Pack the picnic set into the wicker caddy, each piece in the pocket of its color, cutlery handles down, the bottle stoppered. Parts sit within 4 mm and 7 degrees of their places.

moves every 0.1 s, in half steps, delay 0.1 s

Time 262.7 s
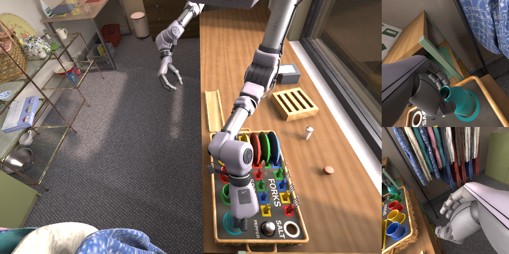C551 R469646434557568455429514431026t515526625i522567625m505567625r487568622l467568609e505581535 L520672296500600499491501600039t515480624i523427625m505425625r489459560l473462554e551613395

Ll500500504
Lt500499500r500500503
L500498500
L500494500
L500478500
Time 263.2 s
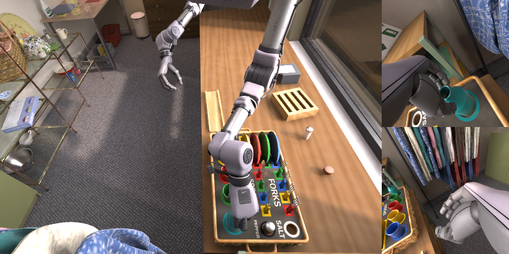C551 R469646434557568455429514431026t515526625i522567625m505567625r487568622l467568609e505581535 L520671296500600499491501600038t515480624i523426625m505427625r489460566l473462559e551613395

L504460501t500502500i500498500m500498500
L529452507500496502500t500505500i500496500m500495500
L558458515498492502500
L588468526498488502500
L604474531498486502500i500499500
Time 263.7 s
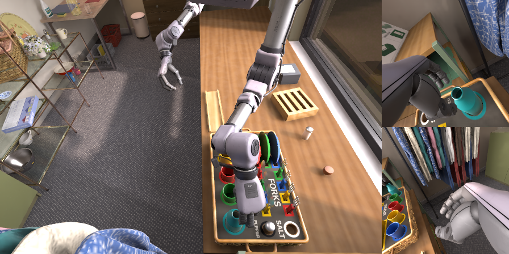C551 R469646434557568455429514431026t515526625i522567625m505567625r487568622l467568609e505581535 L528662298499600498488502599046t515484624i523423625m505422625r489460566l473462559e559615400

L611478537496486501500
L609482543496488499500
L608488549497490497500
L608490549498490498500
L606498550498490498500
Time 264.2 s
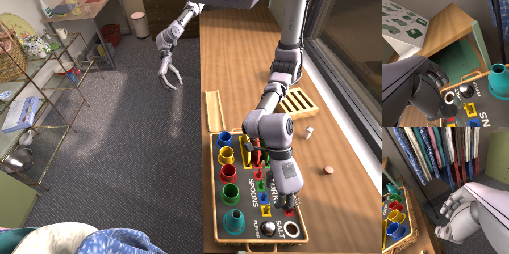C551 R469646434557568455429514431026t515526625i522567625m505567625r487568622l467568609e505581535 L556657309500600494477506597047t515484624i523422625m505422625r489460566l473462559e587615411

L603506552499488496500
L599518551499488496500
L599526551499490496500
L598536548499490496500
L598546548500490498500
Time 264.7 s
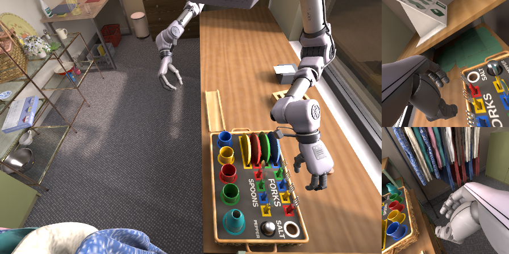C551 R469646434557568455429514431026t515526625i522567625m505567625r487568622l467568609e505581535 L580660320503600493468507595047t515484624i523422625m505422625r489460566l473462559e610606420

L596554548502490498500
L592556547502490500500
L590558549502490500500
L589558551503492503500
L589560551505492503500
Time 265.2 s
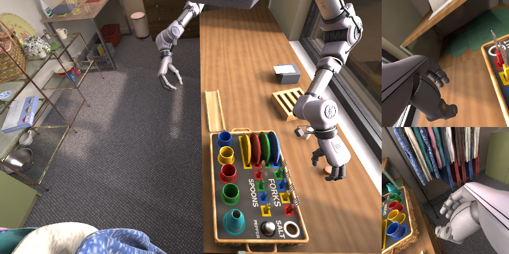C551 R469646434557568455429514431026t515526625i522567625m505567625r487568622l467568609e505581535 L607675334504600495459506591047t515484624i523422625m505422625r489460566l473462559e629591426

L587560550505490503500
L581562549505490503500
L572562545503492505500
L550556532503494503500
L525546518
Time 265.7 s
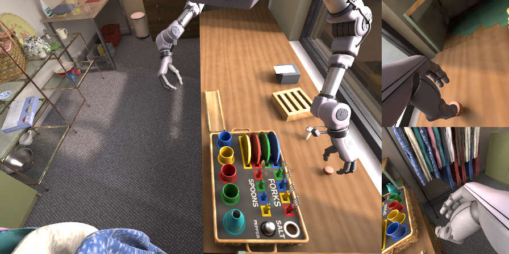C551 R470646434557568455429514431026t515526625i522567625m505567625r487568622l467568609e505581535 L626689346501600499453501588047t515484624i523422625m505422625r489460566l473462559e631588428

L507526506
L502510502500500500500
hold
hold
L500514500
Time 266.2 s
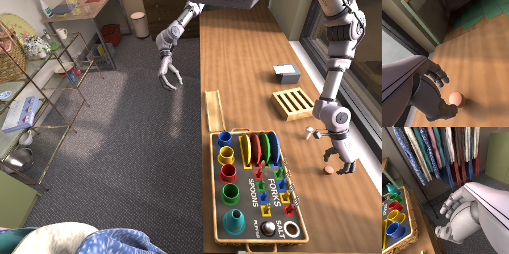C551 R470646434557568455429514431026t515526625i522567625m505567625r487568622l467568609e505581534 L629695348500600500452500588047t515484624i523422625m505422625r489460566l473462559e628591428

L500528502
L498536502
L500536502
L502534500
L500530502
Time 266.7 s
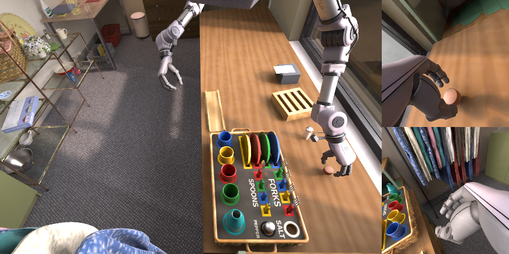C551 R469646434557568455429514431026t515526625i522567625m505567625r487568622l467568609e505581534 L629703349500600500452500588047t515484624i523422625m505422625r489460566l473462559e622597426

L500516500
hold
L502500500
hold
Lt500498500i500502500m500502500
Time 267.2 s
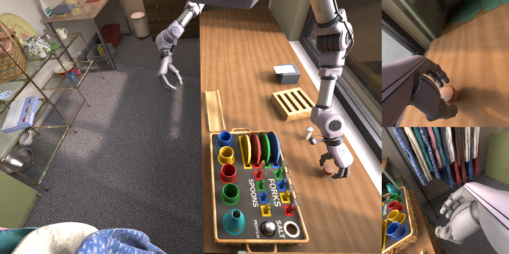C551 R469646434557568455429514431026t515526625i522567625m505567625r487568622l467568609e505581535 L629706349500600500452500588047t515484624i523422625m505422625r489460566l473462559e620599425

Lt500495500i500505500m500505500
Lm500505500
Lt500496500i500505500m500505500
Lt500496500i500505500m500505500
Li500505500m500505500
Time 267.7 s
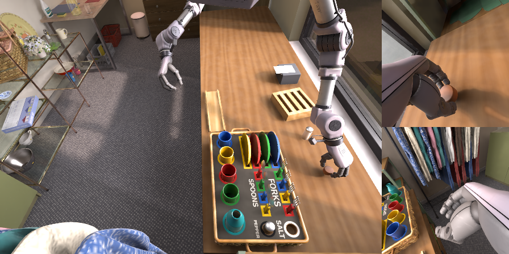C551 R469646434557568455429514431026t515526625i522567625m505567625r487568622l467568609e505581535 L629706349500600500452500588036t515479624i523428625m505428625r489460566l473462559e620599425

Lt500496500i500505500m500505500
Lt500501500i500505500m500505500
Lt501486497i499507498m500506497r500500499l500500499
Lt503469490i499513495m500512494r500500497l500500497
L500498500t504457482i499518493m500517492
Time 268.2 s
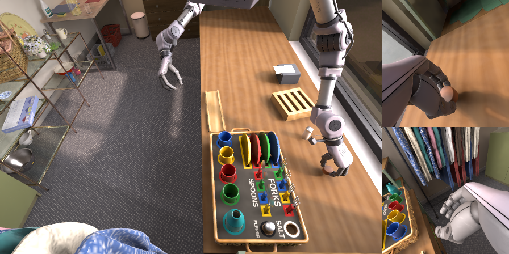C551 R469646434557568455429514431026t515526625i522567625m505567625r487568622l467568609e505581535 L629706349500600500452500588029t515478624i522433625m505433625r489460565l473462559e620599425

L500486500t504460483r500500497l500500498
L498470498t505460483i498520493m500519492r500500497l500500498
L495448493l500500498
L485430486498502500500r500500497l500500498
L462422475497504497500
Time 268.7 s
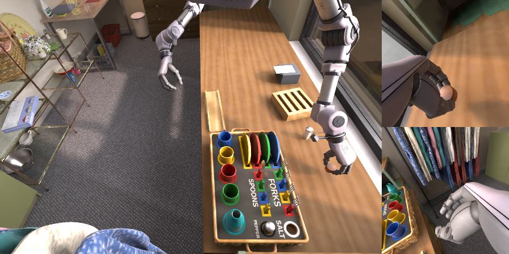C551 R469646434557568455429514431026t515526625i522567625m505567625r487568622l467568609e505581535 L628698348500600500452500588027t514475624i522433625m505433625r489460560l473462555e624595427

L441426462495506495500r500499497l500499498
L425432450495508493500
L422434448495508493500
L421436450495508495500r500499499l500499498
L421438452495508497500
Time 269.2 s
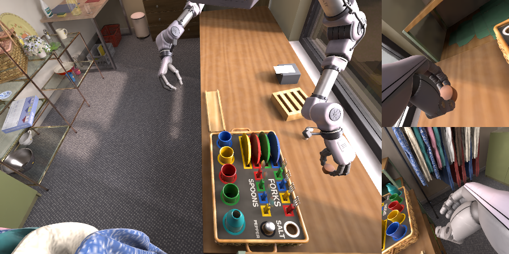C551 R469646434557568455429514431026t515526625i522567625m505567625r487568622l467568609e505581534 L610678336505600495458507591027t514475624i522433625m505433625r488458557l472461552e627592426

L419436451495508497500
L418438453497508497500
L418440455497508497500
L414440454496510499500
L414446454498510502500
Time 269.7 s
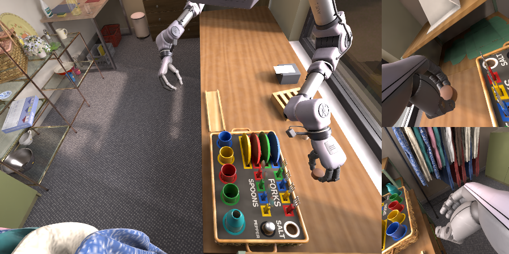C551 R469646434557568455429514431026t515526625i522567625m505567625r487568622l467568609e505581534 L591663324507599491464511593027t514475624i522433625m505433625r488458556l472460551e619600423

L412452454500510502500
L405460450501510504500
L402472452501510504500
L401482449503510505500
L398492451503510505500
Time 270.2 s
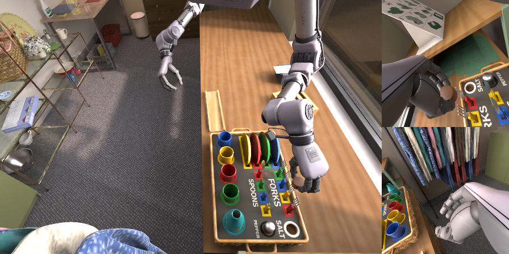C551 R469646434557569455429514431026t515526625i522567625m505567625r487568622l467568609e505581534 L564652311503600491473509596027t514475624i522433625m505433625r488458556l472460551e592614413

L398500453505512505500
L397508457505512505500
L395512458505512503500
L394514462505512503500
L396516469506512501500
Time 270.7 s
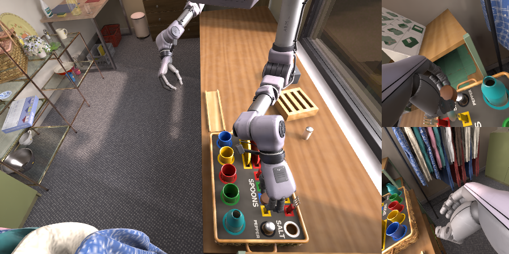C551 R469646434557569455429514431026t515526625i522567625m505567625r487568622l467568609e505581534 L537654300499600496484504599027t514475624i522433625m505433625r488458556l472460551e564616401

L407518475506512501500t507460483r500499499l500499500
L428520484506510501500
L453520490504508501500
L478514497
hold
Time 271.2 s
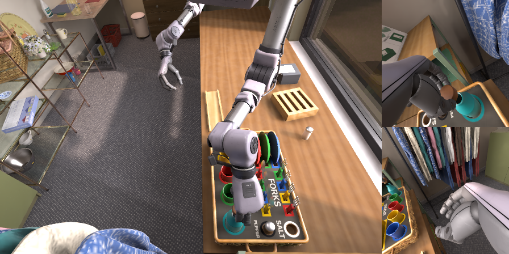C551 R469646434557568455429514431026t515526625i522567625m505567625r487568622l467568609e505581534 L520659296499600501492499600027t516475624i522433625m505433625r488457555l472459551e551613395

hold
hold
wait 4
L502500498
hold
hold
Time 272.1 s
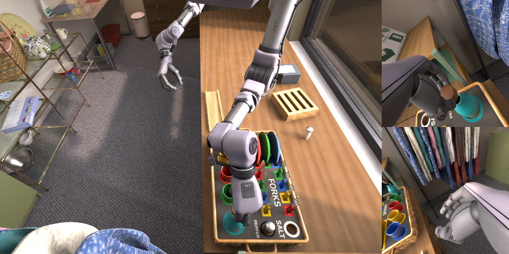C551 R469646434557568455429514431026t515526625i522567625m505567625r487568622l467568609e505581535 L521659296499600500491499600027t516475624i522433625m505433625r488457555l472459551e551613395

Lt504460482i498521493
L500504500
L500514498500500498500
L500522498
L500522498
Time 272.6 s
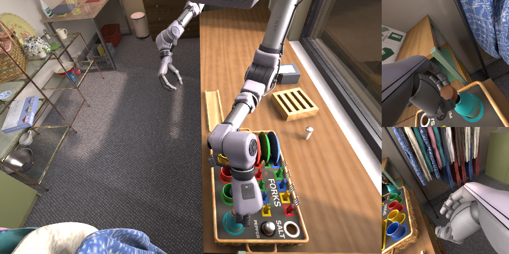C551 R469646434557568455429514431026t515526625i522567625m505567625r487568622l467568609e505581535 L521662295499600501492499600027t516475624i522433625m505433625r488457555l472459551e551613395

L502516500
hold
hold
hold
L500508500
L500516500
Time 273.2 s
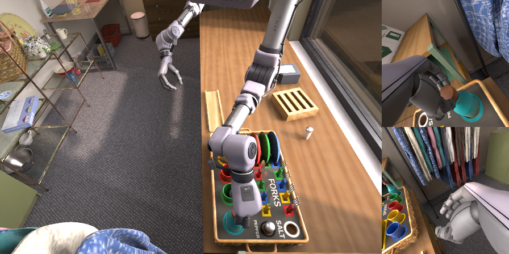C551 R469646434557568455429514431026t515526625i522567625m505567625r487568622l467568609e505581535 L521664295499600501492499600027t516475624i522433625m505433625r488457555l472459551e551613395

L500520500
L500518500498500500500
L500518500
L500520502
L502520502
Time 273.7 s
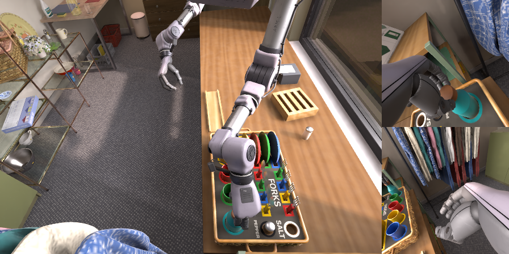C551 R469646434557568455429514431026t515526625i522567625m505567625r487568622l467568609e505581535 L521667295500600500491500600027t515475624i522433625m505433625r488457555l472459551e551613394

L501520504
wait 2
L501510504
L501502504
L501494504
L502488502
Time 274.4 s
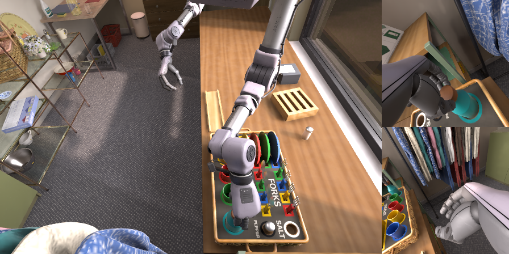C551 R469646434557568455429514431026t515526625i522567625m505567625r487568622l467568609e505581534 L521666295500600500491500600027t515476624i522434625m505434625r488457555l472459551e551613395

L500488498
hold
Lt504460483m500519491
L500498500
hold
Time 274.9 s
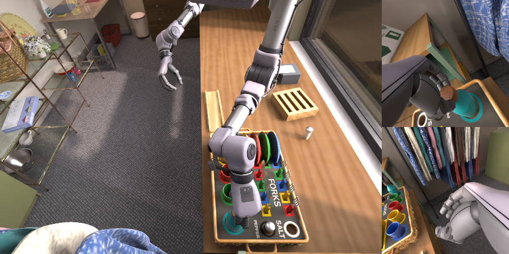C551 R469646434557568455429514431026t515526625i522567625m505567625r487568622l467568609e505581535 L521665295500600500491500600027t514476624i522434625m505433625r488457555l472459551e551613395

hold
L500504500
L500510500
hold
Lt504469489i499515495m500515494
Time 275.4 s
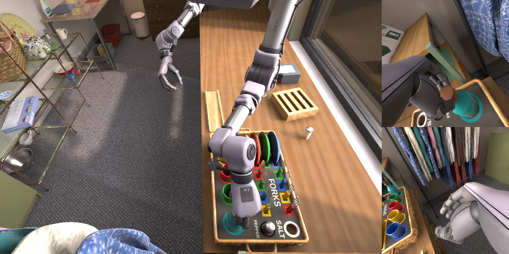C551 R469646434557568455429514431026t515526625i522567625m505567625r487568622l467568609e505581535 L521666296500600500492500600027t514476624i522434625m505433625r488457555l472459551e551613395

Lt501489498i500505499m500505499
Lt500501500i500499500m500499500
hold
Li500499500
Lt500500499m500500499
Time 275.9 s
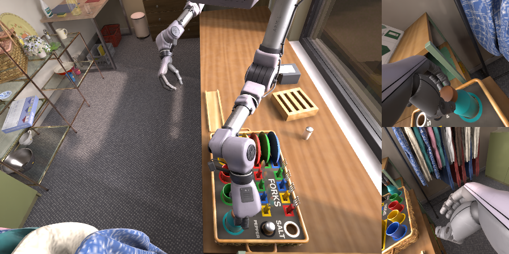C551 R469646434557568455429514431026t515526625i522567625m505567625r487568622l467568609e505581535 L521666295500600500491500600032t514478624i522431625m505431625r488457555l472459551e551613395

Lt500502500i500497500m500497500
Lt501506500i501493500m500493500r500501503l500501502
Li501492500m500492500r500503506l501502505
Lt501503500i500495500m500496500r500503507l501503506
Lr500501506l500502505
Lt500499500r500500504l500500504
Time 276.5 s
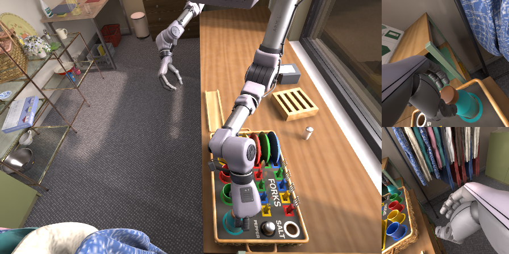C551 R469646434557568455429514431026t515526625i522567625m505567625r487568622l467568609e505581535 L521666295500600500491500600045t515484624i523424625m505424625r489460561l473462555e551613395

Lr500500503l500500502
hold
L500498500l500500501
hold
L500496500
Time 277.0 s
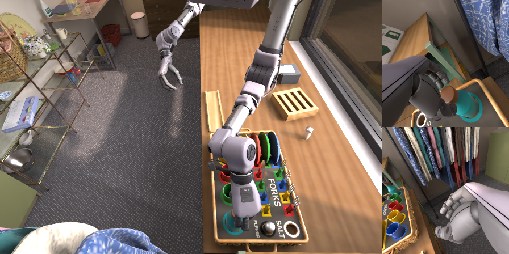C551 R469646434557568455429514431026t515526625i522567625m505567625r487568622l467568609e505581535 L521666295500600500491500600044t515483624i523423625m505424625r489460566l473462560e551613395

L500480500
L503462503500498500500
L523462517502488502500i500501500
L545476537503478505500
L568488554503468507500
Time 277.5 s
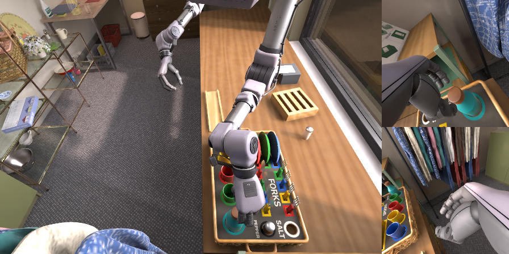C551 R469646434557568455429514431026t515526625i522567625m505567625r487568622l467568609e505581535 L525659299498600501484499599044t515483624i523424625m505424625r489460566l473462560e554614398

L580492563501464506500
L585496568501462504500
L585498570502462502500
L584498572502464502500
L584498574500464502500
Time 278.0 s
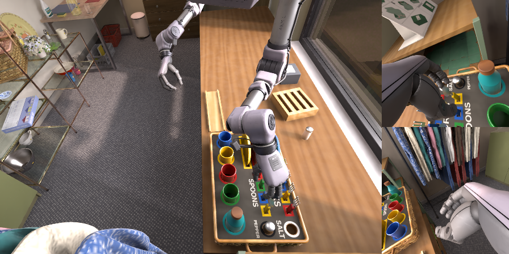C551 R469646434557568455429514431026t515526625i522567625m505567625r487568622l467568609e505581535 L547657317493600499452497588043t515483624i523424625m505424625r489460566l473462560e569617414

L585498576500464500500
L583500576502466498500
L583504576502466498500
L580508575502466498500
L579514577502466498500
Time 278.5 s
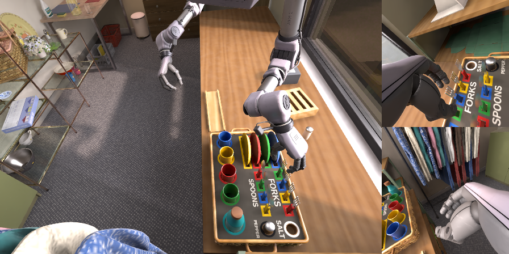C551 R469646434557568455429514431026t515526625i522567625m505567625r487568622l467568609e505581535 L566658334493600498430497571043t515483624i523424625m505424625r489460566l473462560e582615427

L579518579502468498500
L577522579504468499500
L577528579505466497500
L573532576505468497500
L571536577504468499500
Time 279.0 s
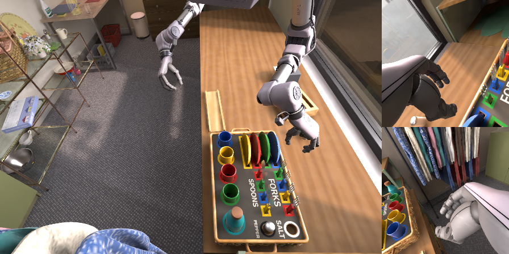C551 R469646434557568455429514431026t515526625i522567625m505567625r487568622l467568609e505581535 L588664357495600499410496544043t515483624i523424625m505424625r489460566l473462560e602605443

L571538577506466499500
L573538578506466499500
L571538577504466499500
L570538579503464497500
L569536577501462496500
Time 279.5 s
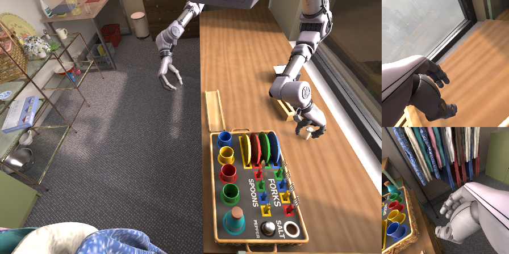C551 R470646434557568455429514431026t515526625i522567625m505567625r487568622l467568609e505581535 L607674378496600501401496514043t515483624i523424625m505424625r489460566l473462560e615594450

L569534577501462496500
L569534577501464496500
L560534569501466496500
L542532548501474496500
L528528531501484496500
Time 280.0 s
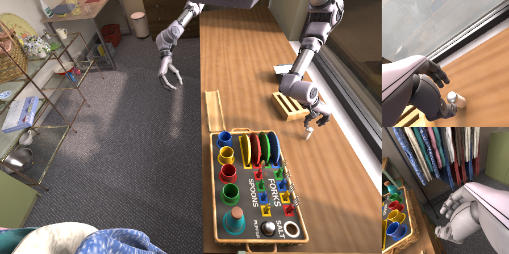C551 R470646434557568455429514431026t515526625i522567625m505567625r487568622l467568609e505581535 L623683395499600500401499484043t515483624i523424625m505424625r489460566l473462560e621587453

L513518515500492498500
hold
hold
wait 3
L498500500
hold
